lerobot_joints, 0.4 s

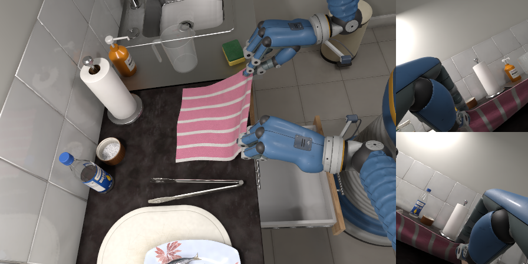R joints 124 4 17 140 0 98 -12, 630 -134 1025, 72 14 -68, 68 4 73, 0, tips 22 57 196, 32 77 198, 11 72 102, -18 69 90. L joints 99 46 50 134 -22 74 -60, 664 123 1022, 70 -23 -68, -66 15 -73, 0, tips 26 -56 197, 31 -79 199, 11 -72 102, -18 -69 90. Torso joints 286. Camera 645 490 1774, 18 -48 -86, -98 0 -20
{"right_j1.pos": 124.3, "right_j2.pos": 3.8, "right_j3.pos": 16.8, "right_j4.pos": 139.8, "right_j5.pos": 0.5, "right_j6.pos": 98.4, "right_j7.pos": -12.2, "right_grip.pos": 0, "right_thumb_x.pos": 21.6, "right_thumb_y.pos": 57.1, "right_thumb_z.pos": 196.4, "right_index_x.pos": 31.7, "right_index_y.pos": 76.7, "right_index_z.pos": 198.4, "right_middle_x.pos": 11.1, "right_middle_y.pos": 72.0, "right_middle_z.pos": 101.7, "right_ring_x.pos": -18.4, "right_ring_y.pos": 69.4, "right_ring_z.pos": 90.3, "left_j1.pos": 99.3, "left_j2.pos": 46.0, "left_j3.pos": 50.3, "left_j4.pos": 134.4, "left_j5.pos": -21.7, "left_j6.pos": 74.4, "left_j7.pos": -60.1, "left_grip.pos": 0, "left_thumb_x.pos": 26.0, "left_thumb_y.pos": -56.4, "left_thumb_z.pos": 197.2, "left_index_x.pos": 31.2, "left_index_y.pos": -79.4, "left_index_z.pos": 199.2, "left_middle_x.pos": 11.0, "left_middle_y.pos": -71.8, "left_middle_z.pos": 101.5, "left_ring_x.pos": -18.4, "left_ring_y.pos": -69.2, "left_ring_z.pos": 90.3, "t1.pos": 286.1}

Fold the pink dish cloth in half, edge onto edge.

{"right_j1.pos": 138.8, "right_j2.pos": 3.1, "right_j3.pos": 31.9, "right_j4.pos": 139.8, "right_j5.pos": 25.2, "right_j6.pos": 84.5, "right_j7.pos": -20.1, "right_grip.pos": 0, "right_thumb_x.pos": 29.4, "right_thumb_y.pos": 84.5, "right_thumb_z.pos": 187.0, "right_index_x.pos": 37.0, "right_index_y.pos": 49.8, "right_index_z.pos": 186.0, "right_middle_x.pos": 11.1, "right_middle_y.pos": 72.0, "right_middle_z.pos": 102.2, "right_ring_x.pos": -18.4, "right_ring_y.pos": 68.9, "right_ring_z.pos": 90.5, "left_j1.pos": 115.3, "left_j2.pos": 52.8, "left_j3.pos": 50.1, "left_j4.pos": 119.7, "left_j5.pos": -16.2, "left_j6.pos": 31.0, "left_j7.pos": -59.1, "left_grip.pos": 0, "left_thumb_x.pos": 30.0, "left_thumb_y.pos": -86.4, "left_thumb_z.pos": 186.2, "left_index_x.pos": 37.1, "left_index_y.pos": -49.5, "left_index_z.pos": 185.9, "left_middle_x.pos": 11.0, "left_middle_y.pos": -71.9, "left_middle_z.pos": 101.6, "left_ring_x.pos": -18.4, "left_ring_y.pos": -69.3, "left_ring_z.pos": 90.4, "t1.pos": 287.6}
